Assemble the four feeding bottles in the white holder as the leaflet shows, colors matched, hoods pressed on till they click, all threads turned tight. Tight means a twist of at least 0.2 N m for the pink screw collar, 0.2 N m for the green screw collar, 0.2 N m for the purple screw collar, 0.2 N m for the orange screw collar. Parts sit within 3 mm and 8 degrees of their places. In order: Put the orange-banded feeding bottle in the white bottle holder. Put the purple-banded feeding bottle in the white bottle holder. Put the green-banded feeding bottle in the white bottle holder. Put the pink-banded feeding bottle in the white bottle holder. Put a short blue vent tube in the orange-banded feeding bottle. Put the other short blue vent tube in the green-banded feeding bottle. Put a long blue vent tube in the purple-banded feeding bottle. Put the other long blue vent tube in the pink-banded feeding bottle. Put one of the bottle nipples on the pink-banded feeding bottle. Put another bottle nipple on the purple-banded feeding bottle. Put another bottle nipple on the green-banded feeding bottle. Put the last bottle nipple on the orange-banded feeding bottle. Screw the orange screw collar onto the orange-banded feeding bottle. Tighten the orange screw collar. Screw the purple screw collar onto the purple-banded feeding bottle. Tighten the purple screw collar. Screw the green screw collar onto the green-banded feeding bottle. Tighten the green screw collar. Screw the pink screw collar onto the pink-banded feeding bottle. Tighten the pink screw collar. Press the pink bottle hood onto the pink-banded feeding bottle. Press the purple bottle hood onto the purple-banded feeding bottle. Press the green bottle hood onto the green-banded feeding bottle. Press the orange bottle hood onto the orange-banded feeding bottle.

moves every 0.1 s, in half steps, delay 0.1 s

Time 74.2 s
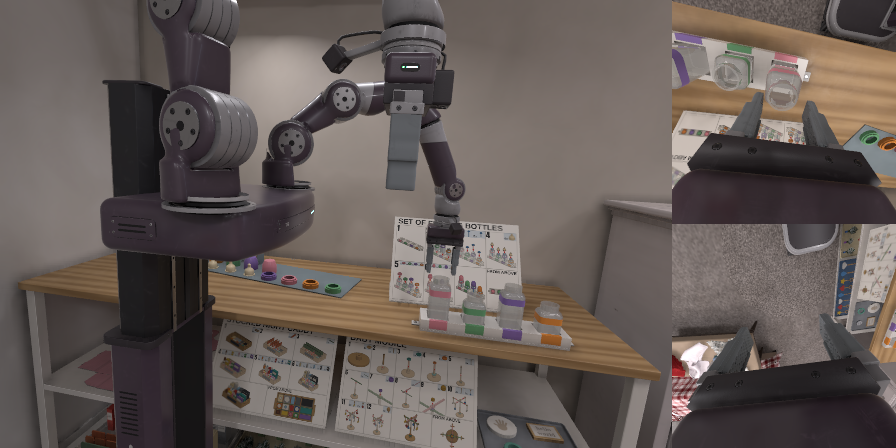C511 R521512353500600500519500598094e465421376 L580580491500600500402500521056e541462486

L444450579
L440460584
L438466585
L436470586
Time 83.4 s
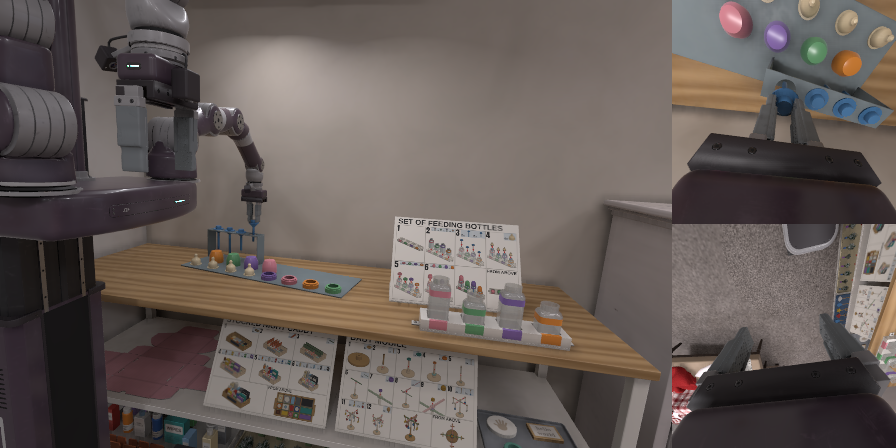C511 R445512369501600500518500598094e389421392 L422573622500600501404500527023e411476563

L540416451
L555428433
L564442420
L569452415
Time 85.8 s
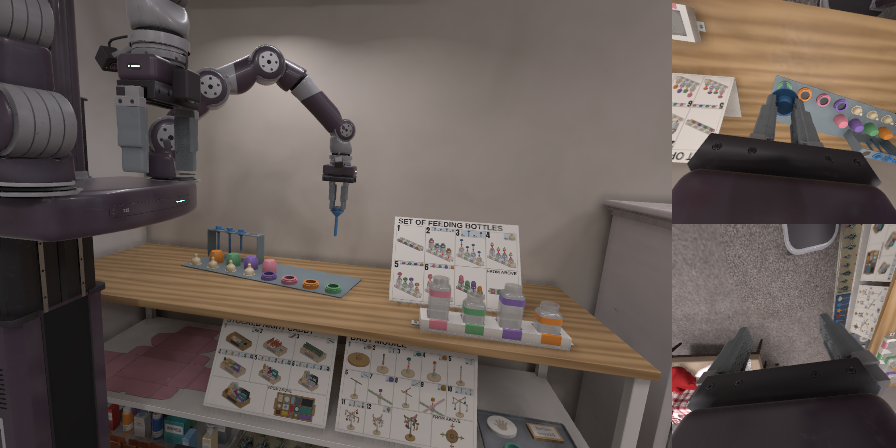C511 R445512369501600500518500598094e389421392 L508543522499600501404499527023e454447505

L566536417
L560544425
L546548441
L527544464
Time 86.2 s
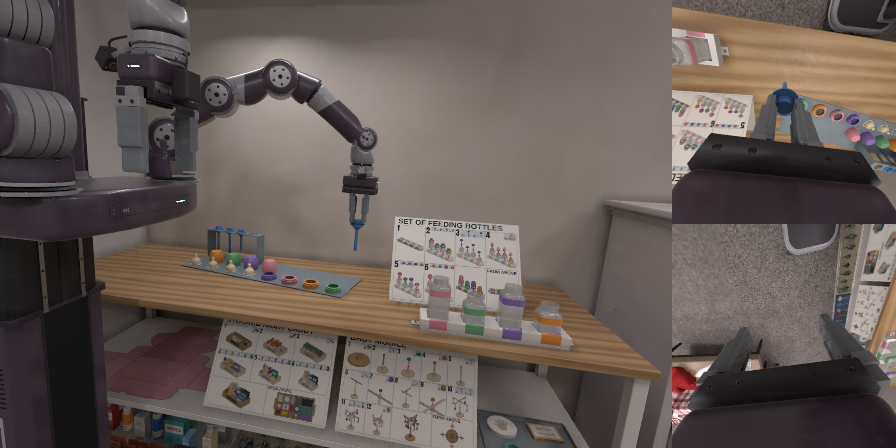C511 R445512369501600500518500598094e389421392 L521549507499600501404499527023e464458498

L511534484
hold
L499502498
hold
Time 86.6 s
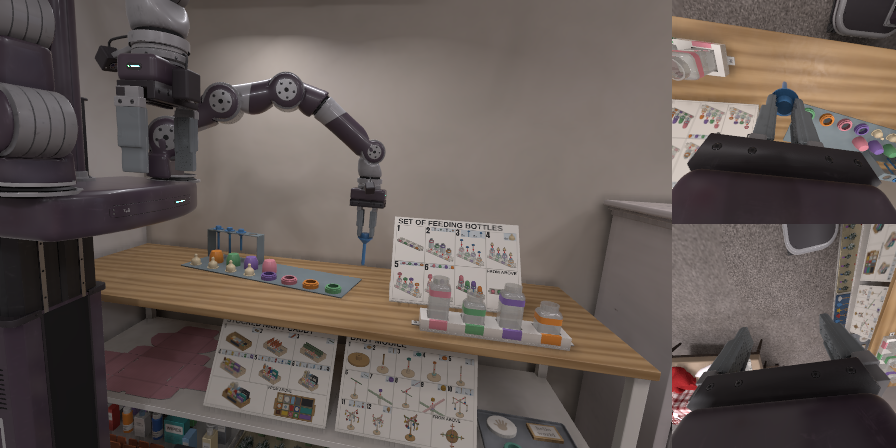C511 R445512369501600500518500598094e389421392 L527558501499600500404499527023e468464495

hold
hold
hold
L497498502
hold
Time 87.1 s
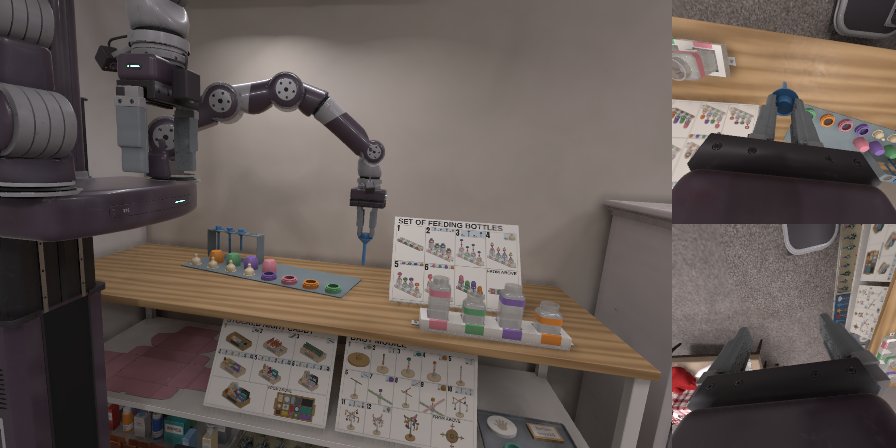C511 R445512369501600500518500598094e389421392 L527558501500600500404500527023e468464495

hold
hold
B502500500
B506500500
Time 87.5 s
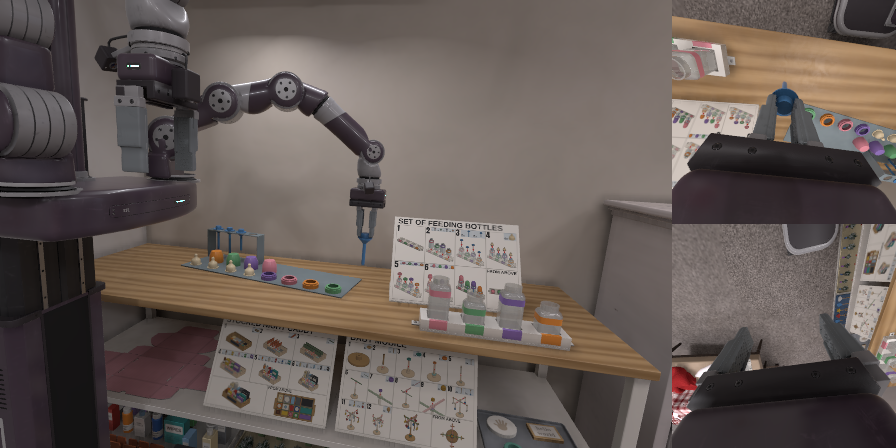C511 R445512369501600500518500598094e389421392 L526558501500600500404500527023e468464495

B513500500
B521499499
B529499499
B535499499
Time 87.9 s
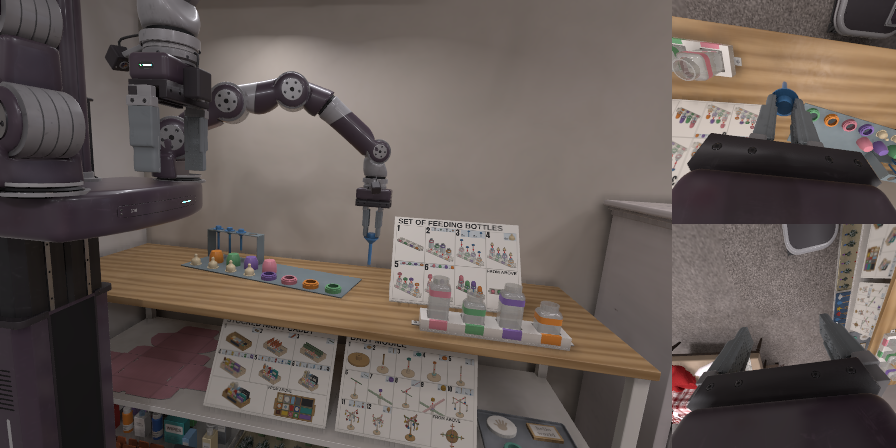C511 R451512368501600500518500598094e394421391 L532557499500600500404500527023e473464494

B541500499
B547499499
B552499499
B556499498
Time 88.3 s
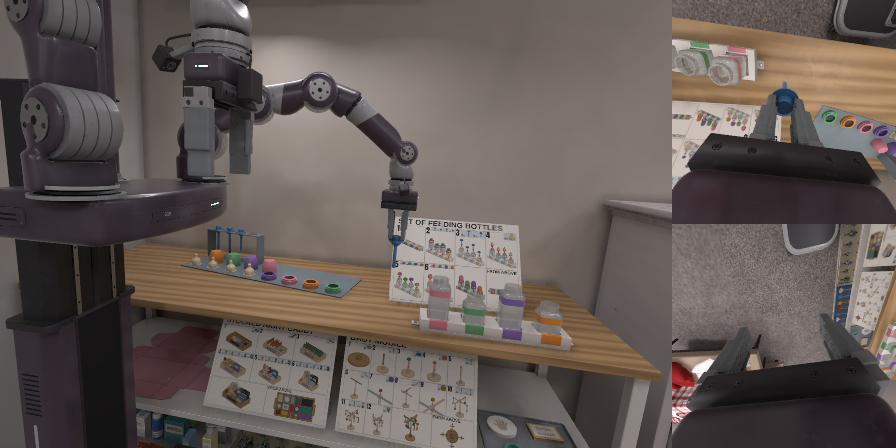C511 R469512364501600500518500598094e410421387 L551558496500600500404500527023e489464491

B560499498
B564498498
B566498499
B567499498
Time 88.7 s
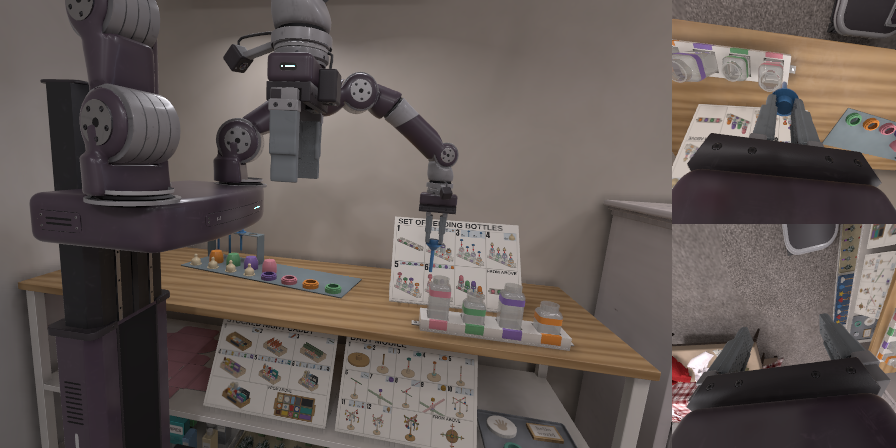C511 R494512359501600500519500598094e435421382 L576558489500600500404500528023e514464485

B567499498
B566499498
B565499499
B563499498
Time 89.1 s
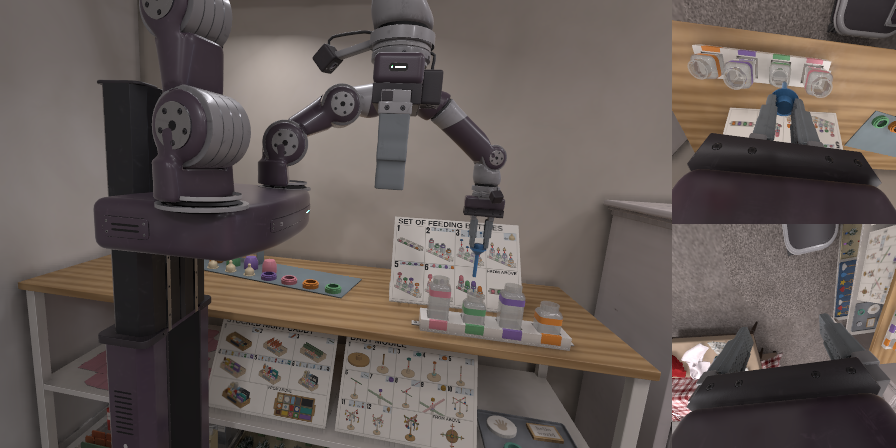C511 R518512353500600500519500598094e462421377 L601558484500600500404500528023e542464479

B561498498
B557498499
B552499499
B547499499
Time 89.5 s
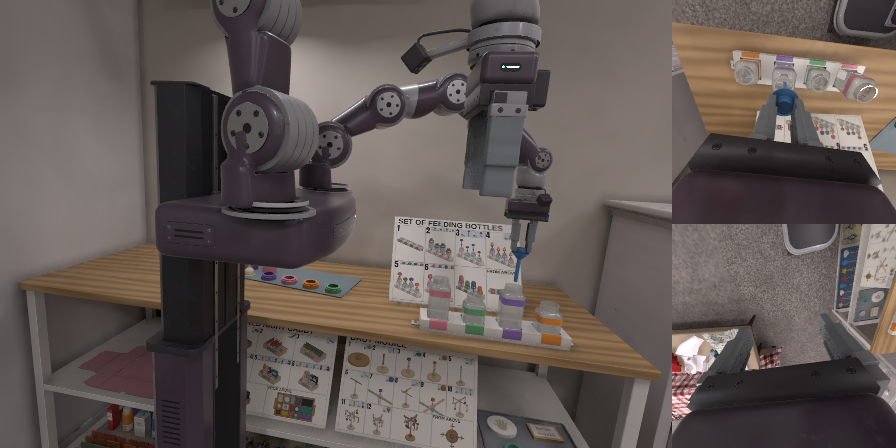C511 R543512348500600500519500598094e487421371 L626558478500600500404500529023e567464473

B542499499
B536500499
B529500499
B522499499
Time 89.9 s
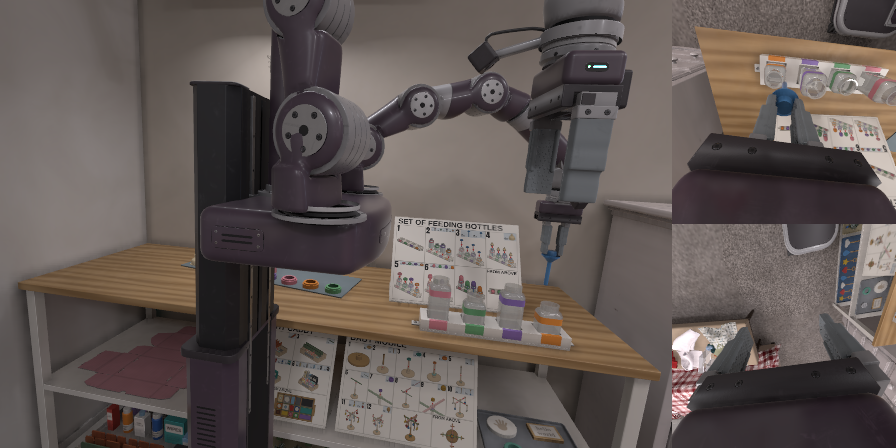C511 R562512343500600500520500598094e504421368 L646558473500600500404500529023e585464469

B515499499
hold
hold
hold
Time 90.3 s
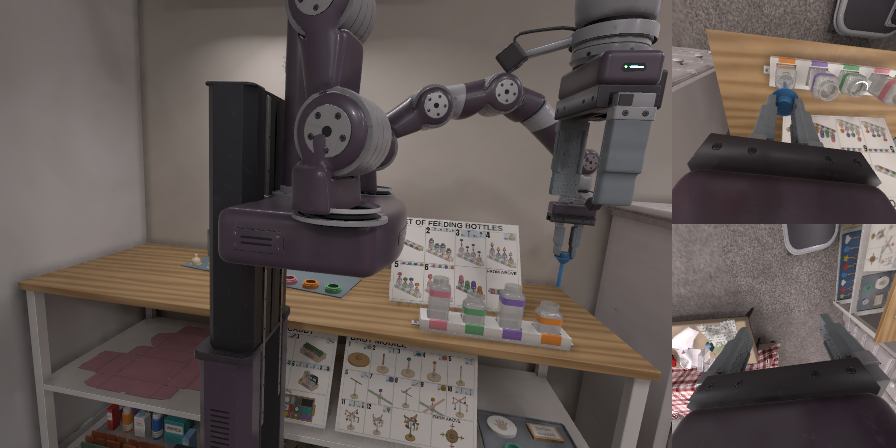C511 R567512342500600500520500598094e510421366 L651558471500600500404499529023e592463468

hold
hold
hold
hold
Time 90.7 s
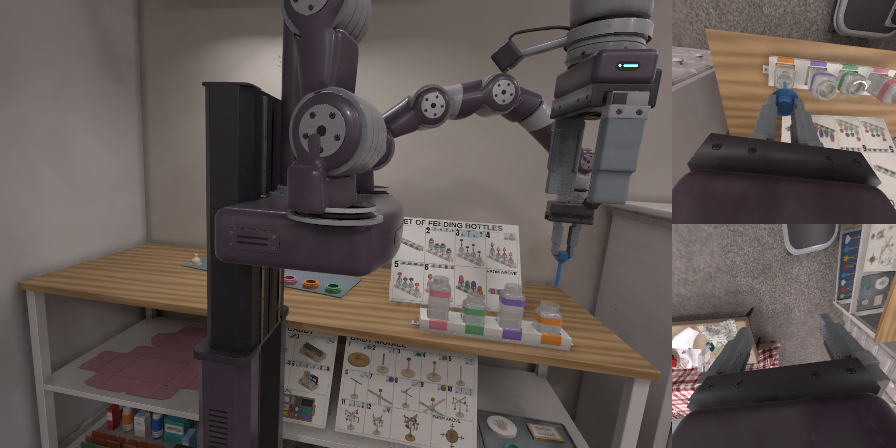C511 R566512342501600500520500598094e511421366 L651558472500600500404500529023e592464468

hold
hold
hold
hold
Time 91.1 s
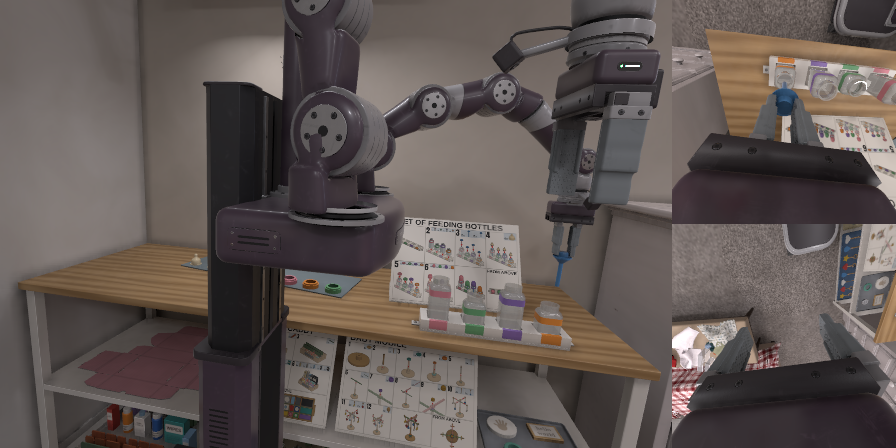C511 R566512342501600500520500598094e510421366 L651558472500600500404500529023e592464468

hold
L500534507500498500500
L499570517
L499584520500496500500
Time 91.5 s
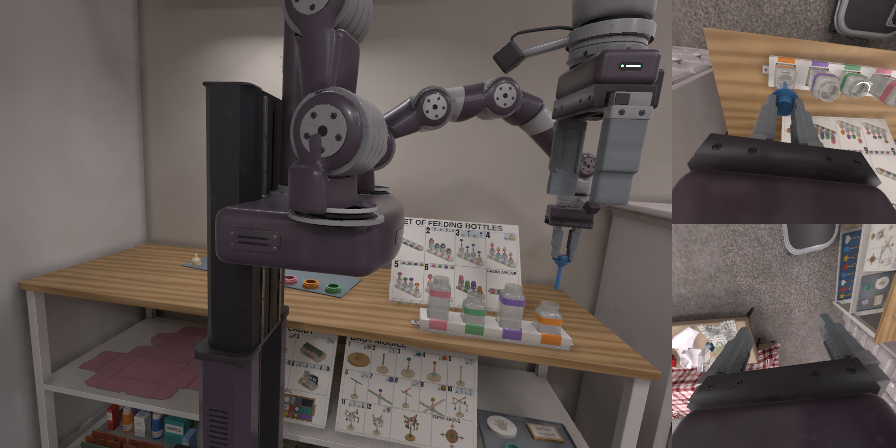C511 R566512342501600500520500598094e511421366 L651563473499600500404499528023e592466468

L498576516
L497564509
L497550502
L497536499
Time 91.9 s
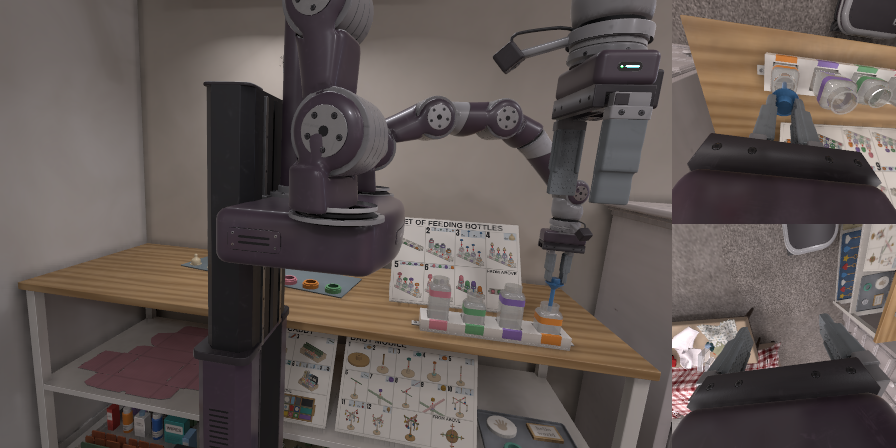C511 R566512342501600500520500598094e510421366 L651578476499600500404499527023e596477470

L497526499
hold
L497504499
hold
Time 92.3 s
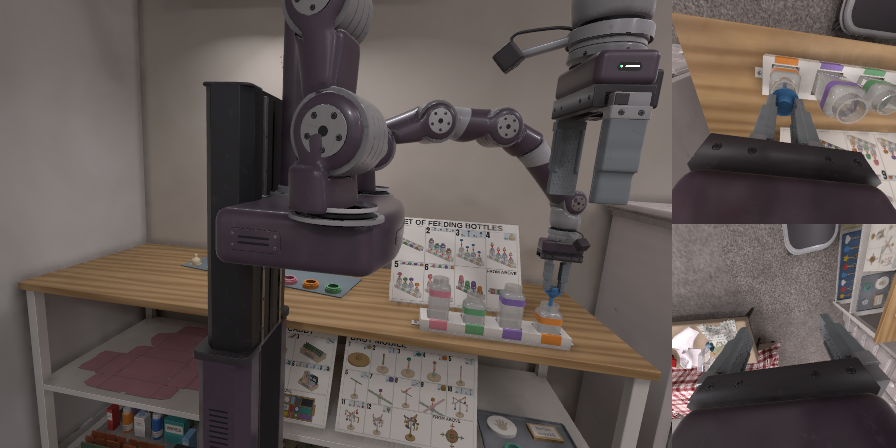C511 R566512342501600500520500598094e510421366 L651583476499600500404499527023e597482470

hold
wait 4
L498508501
L498522501
L498530501
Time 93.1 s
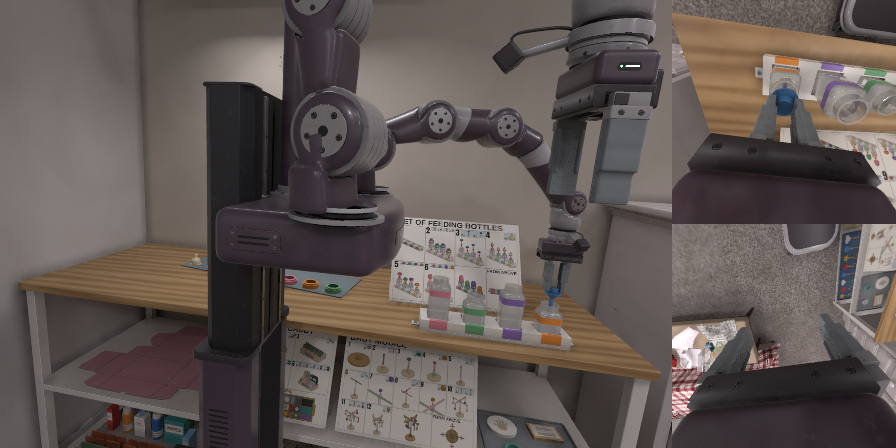C511 R566512342501600500520500598094e510421366 L651584476499600500404499527023e597482470

L498530501
L498524501
L497516499
L497506499
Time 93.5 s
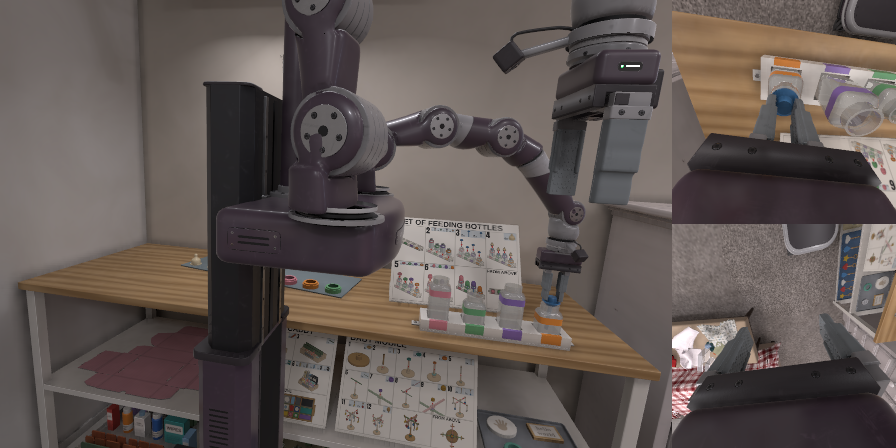C511 R566512342501600500520500598094e510421366 L651590476499600500404499527023e598488470

hold
hold
L497500499
L497500499500500500519
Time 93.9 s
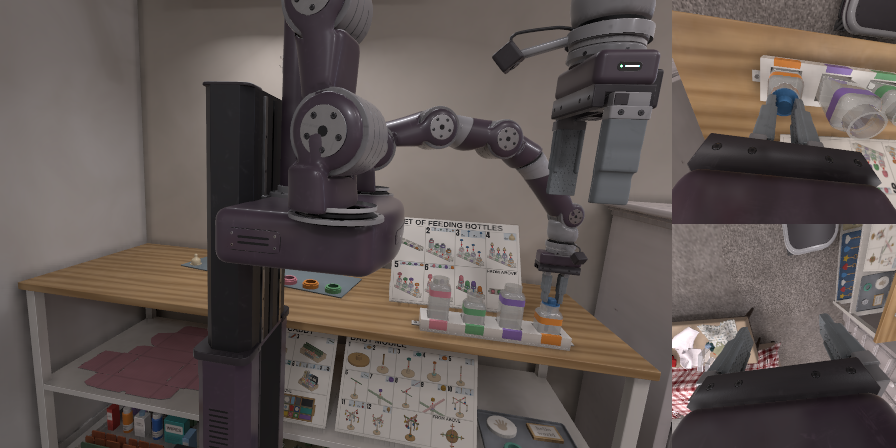C511 R566512342501600500520500598094e510421366 L651591476500600500404500527023e598489471

hold
hold
hold
L497494499
L491472501
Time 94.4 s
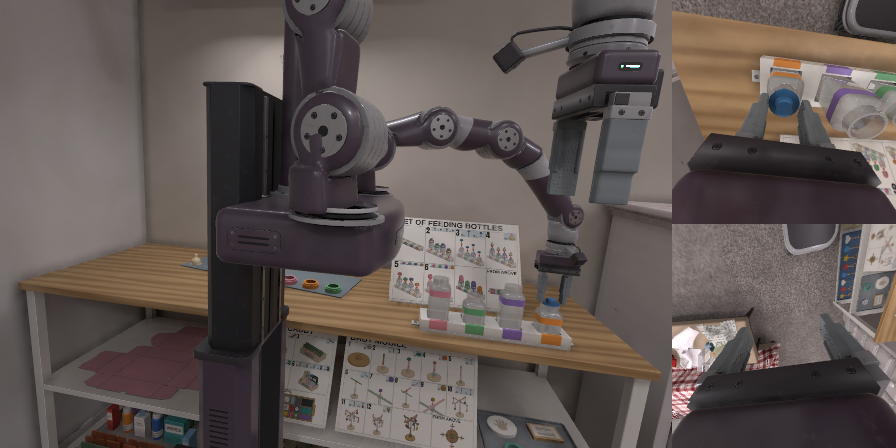C511 R566512342501600500520500598094e510421366 L651591476500600500404500527042e598489470

L480448506
L454436518501500497500
L427436527
L408442534
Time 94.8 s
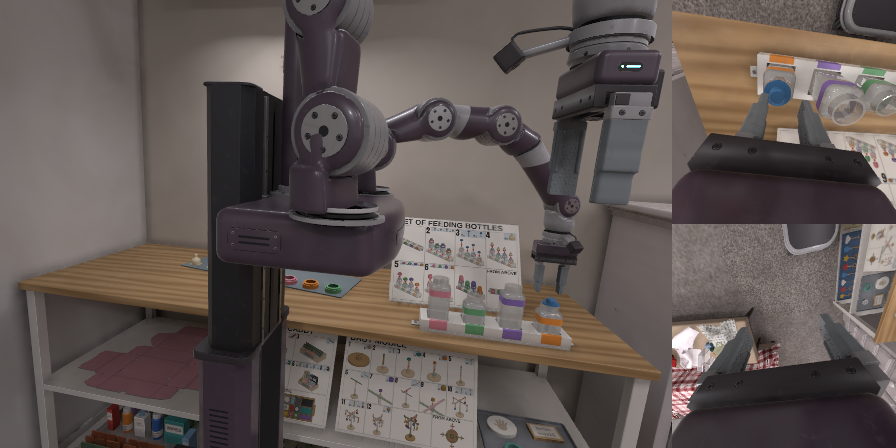C511 R566512342500600500520500598094e510421366 L648585477500600500404500527042e595478471

L401452539500500500500
L400460541
L400464544
L399470547501500502500
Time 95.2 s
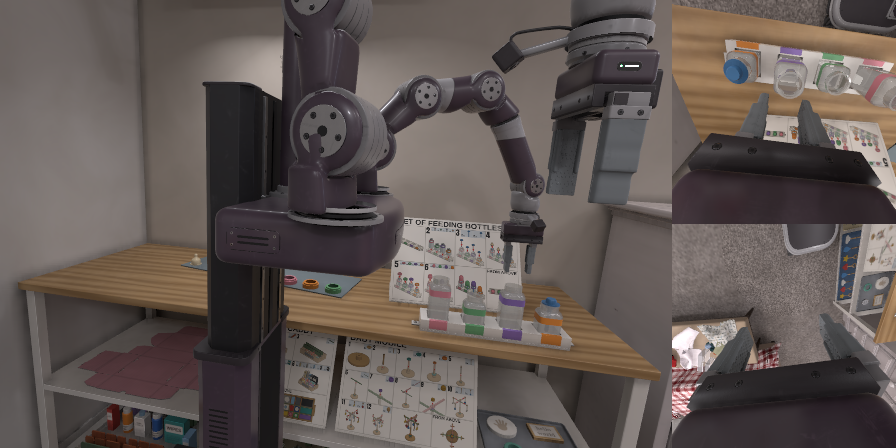C511 R566512342500600500520500598094e511421366 L627573485503600500404502527042e585459476

L399472550
L399474554500500500500
L400476556
L402478559503500501500
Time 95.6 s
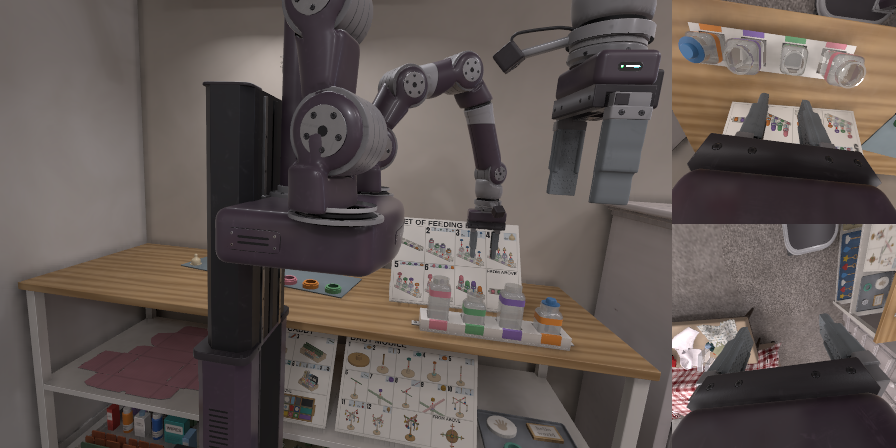C511 R566512342500600500520500598094e511421366 L609568494503600501404503527042e573449483

L405480562
L408482567
L410484571502500503500
L413486576504500502500
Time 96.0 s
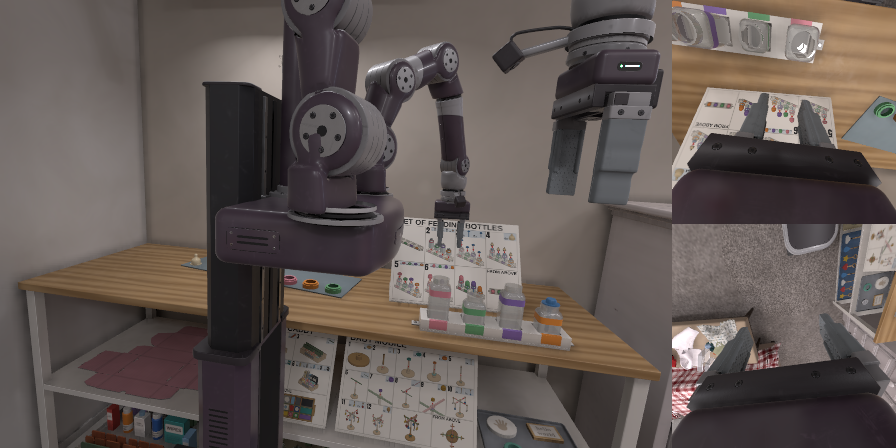C511 R566512342500600500520500598094e511421366 L587563508504600501404504527042e561442491

L418488580
L422488585504500502500
L427488589
L432492593
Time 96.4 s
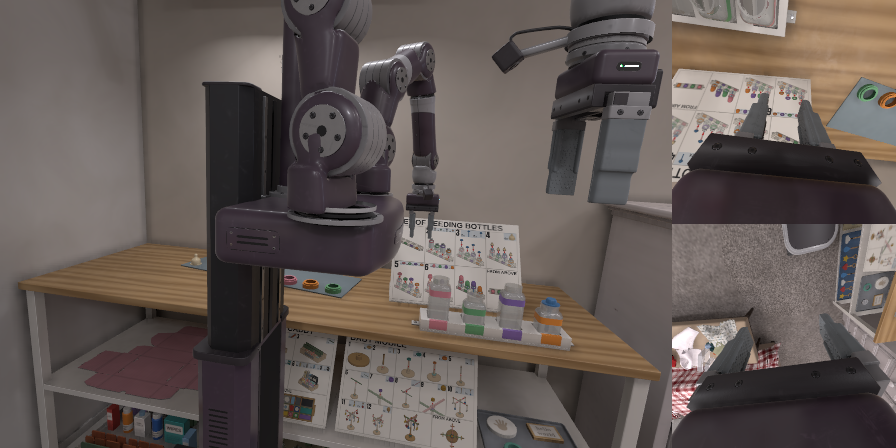C511 R566512342501600500520500598094e511421366 L570561524504600502404503527042e549440499

L437494597504500502500
L443494599
L448496603505500504500
L455498606
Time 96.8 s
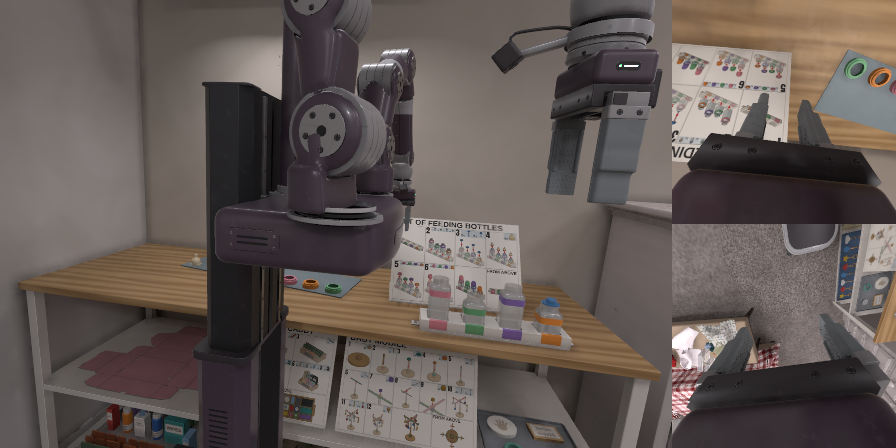C511 R566512342501600500520500598094e511421366 L558560541504600503404503528042e540442509

L463500608
L472504611
L478508612504500502500
L485512612
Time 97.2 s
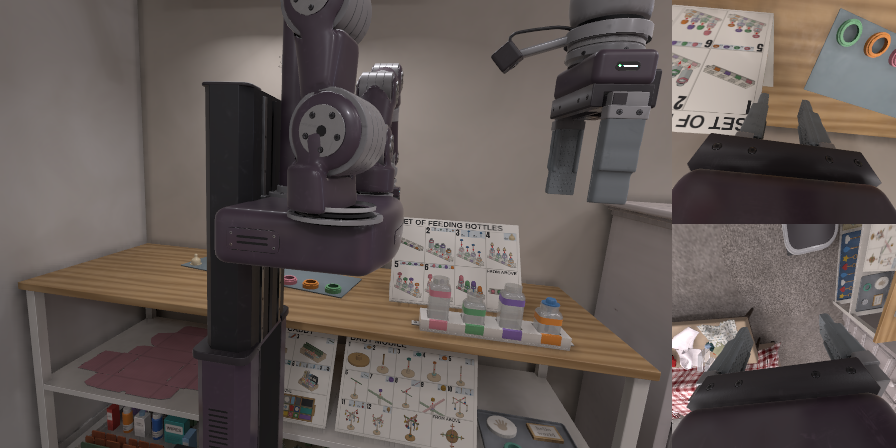C511 R566512342501600500520500598094e511421366 L548560566503600504404501528042e535450520

L491518611
L497528602504500499500
L502536587
L503538560
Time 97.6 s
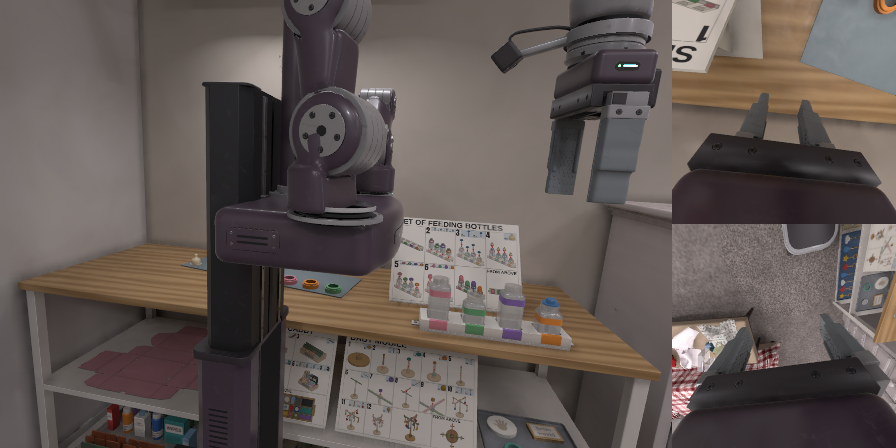C511 R566512342501600500520500598094e511421366 L546564589502600505404501528042e534465532

L502536532
L500522512
hold
hold
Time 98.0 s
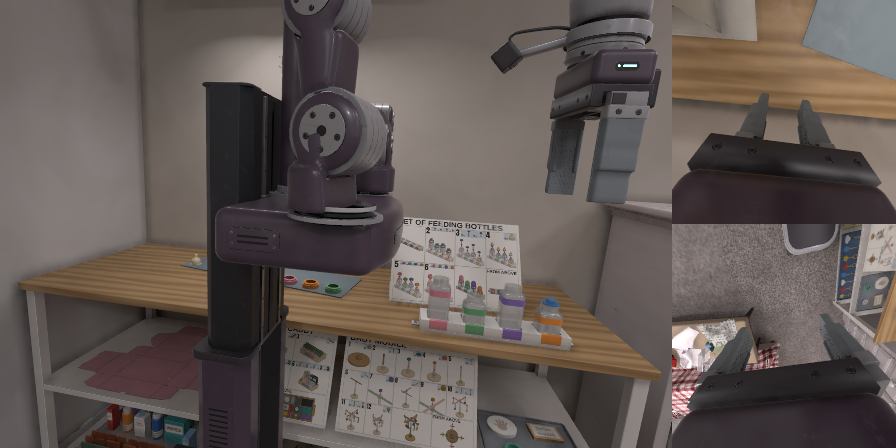C511 R566512342501600500520500598094e511421366 L546571598502600505404500528042e534477537

hold
hold
hold
L502498499
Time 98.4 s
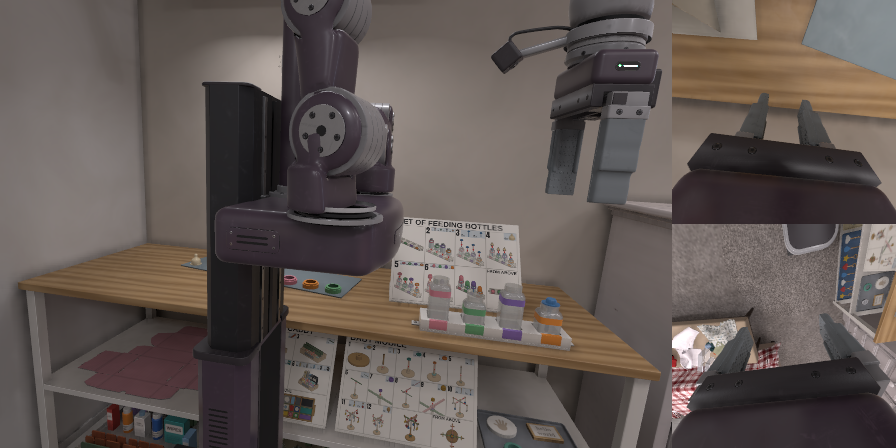C511 R566512342501600500520500598094e511421366 L546571598502600506404500528042e534477537

hold
L501498497
hold
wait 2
B496500500
